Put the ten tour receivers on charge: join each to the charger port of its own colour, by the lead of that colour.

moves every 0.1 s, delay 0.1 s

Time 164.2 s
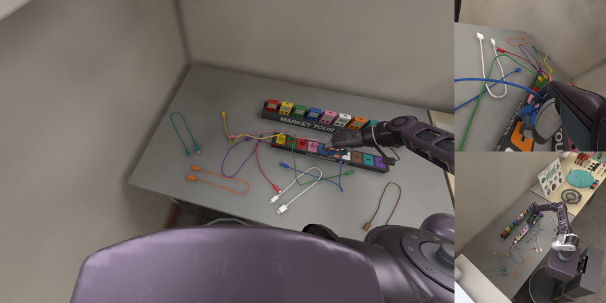C563 R591644326495600504404495527006t515525590i515550592m506537553r492536547l482535543e609566264 E500563

R493499515l500501499
R496502506t502521488i504480486
hold
hold
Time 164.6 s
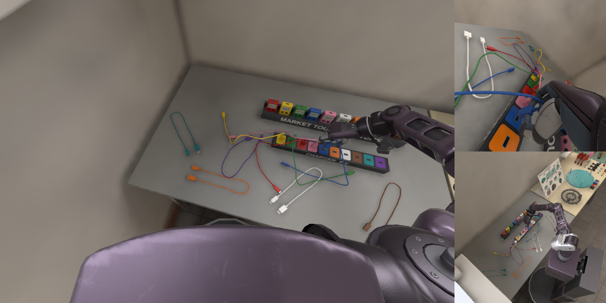C563 R588643331495600501404494527006t515525591i516550592m506537553r492536547l482535543e606568270 E500563

hold
hold
hold
hold
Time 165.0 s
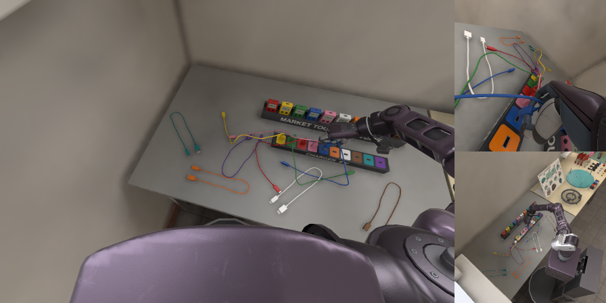C563 R588643331495600501404494527006t514525591i516550593m506537553r492536547l482536543e606568270 E500563

R500502501511501497500
R500504502519502496500
R500504500516502496500
R499504499
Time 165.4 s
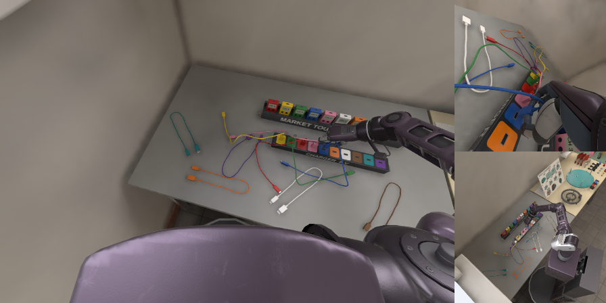C563 R589644332498599517404493528006t514525591i516550593m506537553r492536547l482536543e608568266 E500563

R499504500502500499500
R499504501
R500503501
R500503500
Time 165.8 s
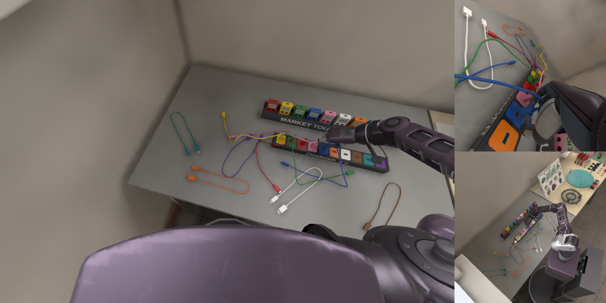C563 R589645332499598520404493528005t514526591i516550593m506538553r492536547l482536543e609568264 E500563

R500503500500498500500
R500502501500497500500e498500506
R500502500499499500500
R500501498499502499500
